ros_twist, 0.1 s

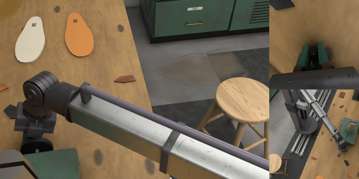R 735 -513 904, 34 -1 -94, -94 1 -34, 20. Camera 552 46 1621, -12 -68 -72, -98 17 0

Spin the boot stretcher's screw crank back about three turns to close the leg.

twist: {linear: {x: -0.007, y: 0.000, z: -0.018}, angular: {x: -0.01, y: 0.09, z: -0.01}}
gripper: {position: 0.018}
